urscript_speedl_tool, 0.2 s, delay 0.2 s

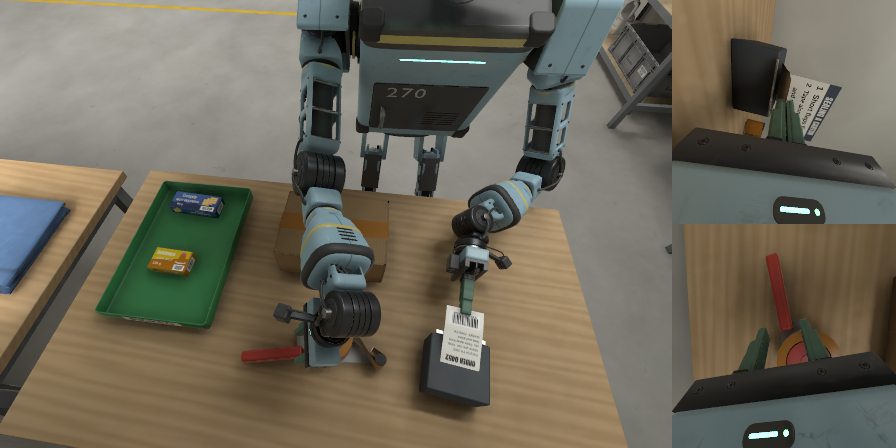R -79 664 134, -46 89 -4, -8 0 100, 44. L 264 661 204, -25 11 -96, -4 -99 -11, 0. Base. Camera 1520, -1 84 54, 100 1 0

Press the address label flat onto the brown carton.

speedl(in_tool([0.000, 0.000, 0.000, 0.00, 0.00, 0.00]), a=5) # right
rq_move(153) # right
speedl(in_tool([-0.001, 0.048, -0.017, 0.00, 0.00, 0.00]), a=5) # left
rq_move(254) # left
set_base([0.000, 0.000, 0.00])
